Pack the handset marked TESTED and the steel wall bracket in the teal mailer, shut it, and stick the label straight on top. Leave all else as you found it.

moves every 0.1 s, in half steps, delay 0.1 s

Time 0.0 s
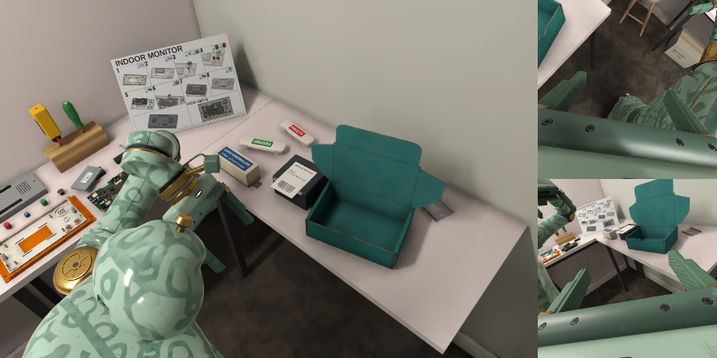C547 R538664283480513597598506520110e504704197 L471648347557574465464484408110e420654417

hold
B501500501
B503499502
R500500500 L500500500 B507499504
B511498507
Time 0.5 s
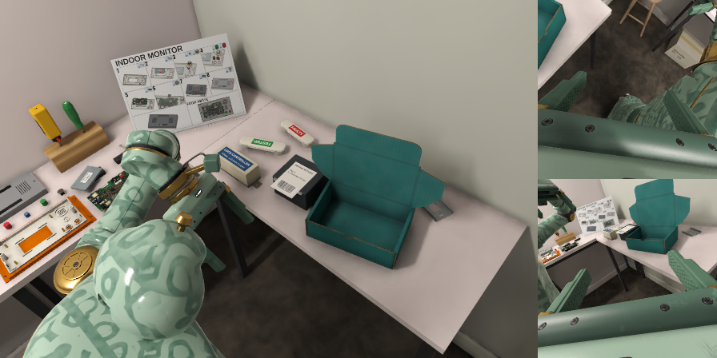C547 R538664284479513597598506520110e504704197 L471648347558574465465484408110e420654417

B514498509
B517497511
B520497512
B522497514
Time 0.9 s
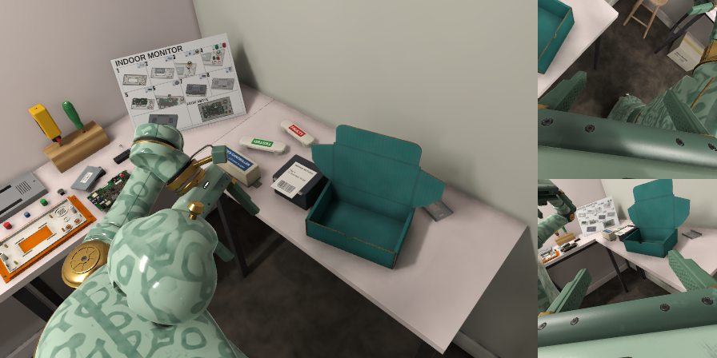C547 R543664291477513596597506523110e511704203 L474648353559574467467484407110e421654421

B524496516
B526496517
B528496518
B529496518
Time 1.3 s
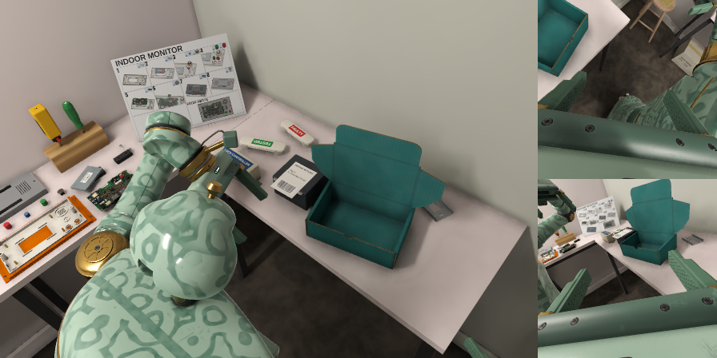C547 R551664304472513595596506527110e522704214 L479648362560574469472484405110e423654427

B529495519
B529495519
B529496518
B528496518
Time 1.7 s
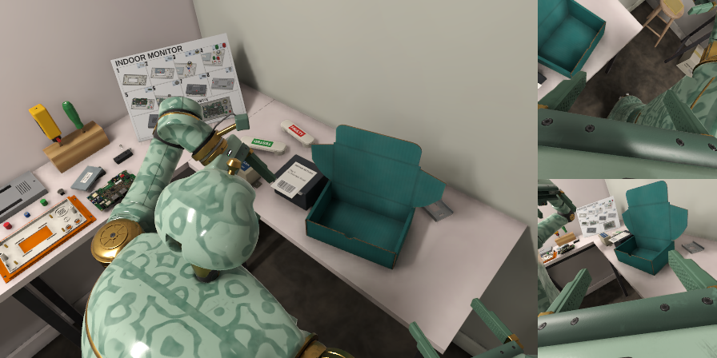C547 R560664321466513593594506533110e539704231 L485648375562574473478484404110e424654437

B527496517
B525496516
B523497514
B520497513
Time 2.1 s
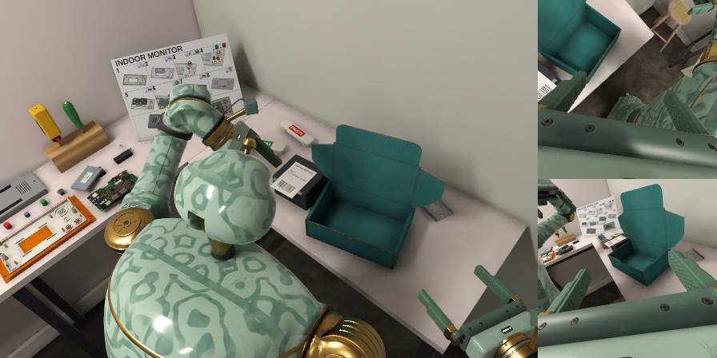C547 R566664334462513592593506537110e547704241 L488648384563574476482484403110e425654443

B518497512
B515497510
B511498507
B508499505
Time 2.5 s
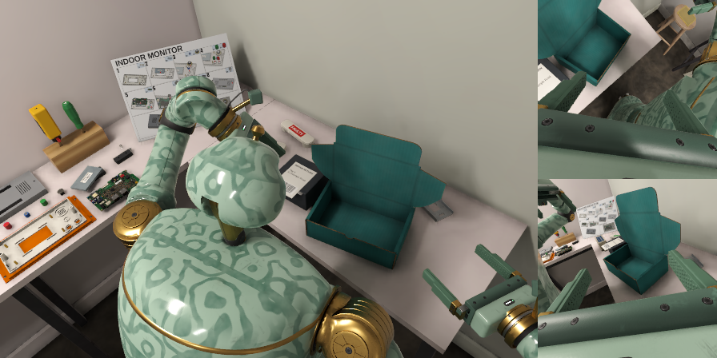C547 R569664343459513590591506540110e554704251 L490648391564574478485484403110e425654448

hold
hold
hold
hold
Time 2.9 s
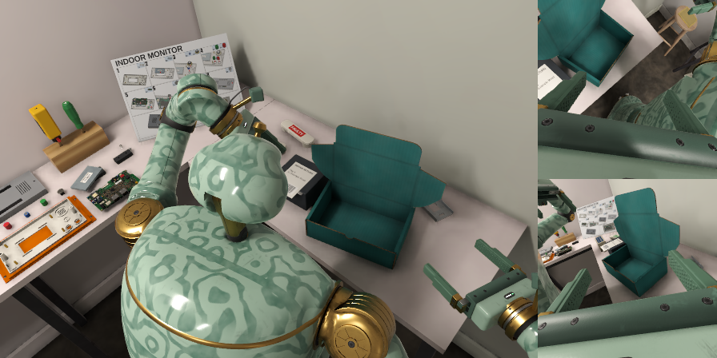C547 R570664345459513590591506541110e556704254 L491648392564574478486484402110e425654449

hold
L496508511
L491518522
L484532539
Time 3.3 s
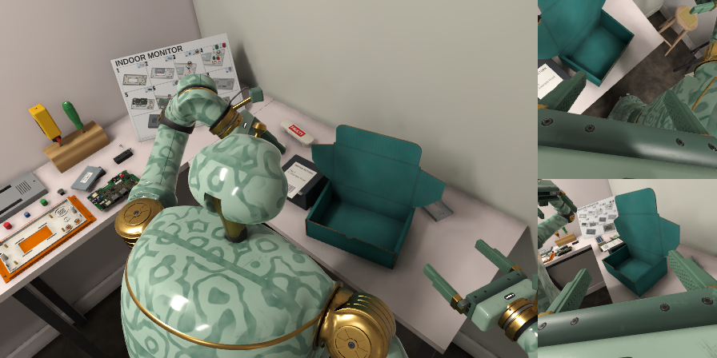C547 R570664345459513590591506541110e556704253 L490649394564574478486484402110e425655449

L479542553
L476548561
L476546561
L481536547
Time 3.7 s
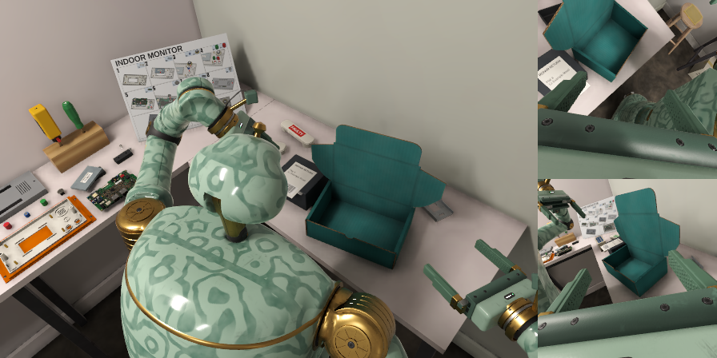C547 R570664345459513590591506541110e556704253 L486658405564574478485483402110e412665450

L488524530
L495512513
hold
hold
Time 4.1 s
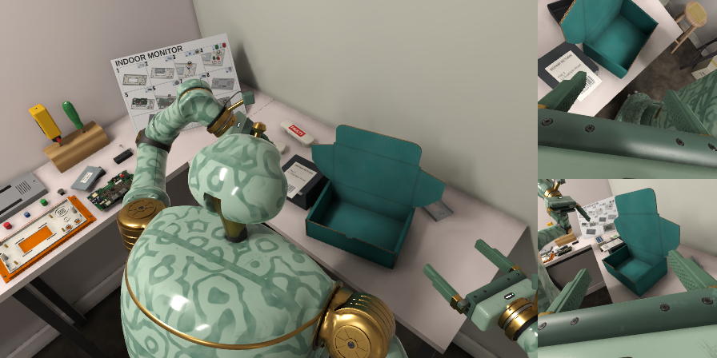C547 R570664345459513590591506541110e556704253 L484663411564574478485484402110e404671449

hold
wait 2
R500500500 L497494499
Re494494496 L497488499e488482495
Re490486494 L499480498e479470490
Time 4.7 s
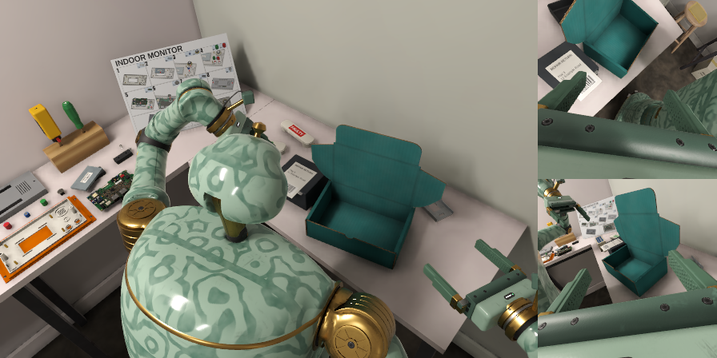C547 R570664345459513590591506541110e556704253 L483662410563574478485484402110e404671449

Re487482491 L498474496501500497500e479464488
R499502498e486480489 L499470498e480462487
Re484476490 L500466500e482456486
Re483472488 L499462498e483452484
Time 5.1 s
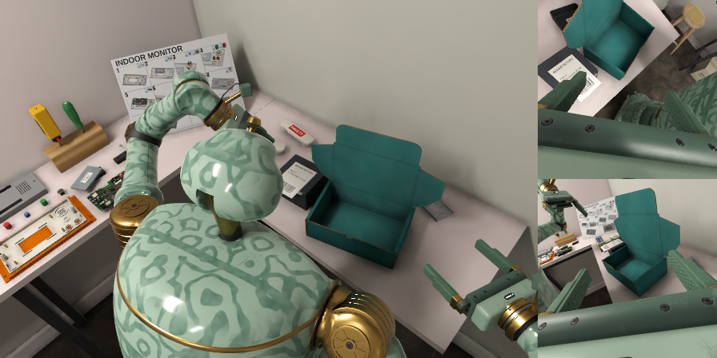C547 R570664345459513590591506541110e554700252 L483656410564574478485484402110e400664447

R497500499e483470488 L499458498e485450483
Re483470488 L498458501e488450484
Re484470490 L498458501e488452486
R499500498e486470489 L500460500500498500500e488452486
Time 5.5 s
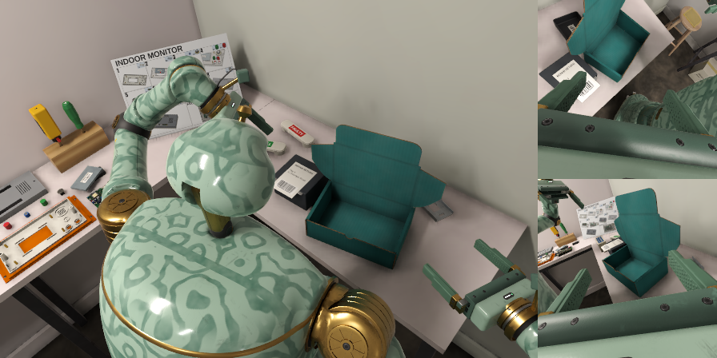C547 R570664345459513590591506541110e550694250 L483647410564574478485484402110e396653443

Re487470491 L500462500e491454487
R499498498e488470493 L500466500e491458487
Re489470492 L501470502e488462486
R497498499e492476493 L500476500e490468489
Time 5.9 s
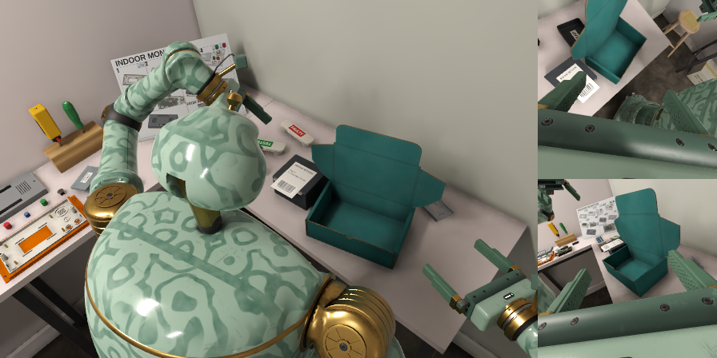C547 R570664345459513590591506541110e547688248 L484640410564574478486484402110e394644440

Re494484496 L500482500e494476492
R500498500 L501488502e496484496
hold
hold
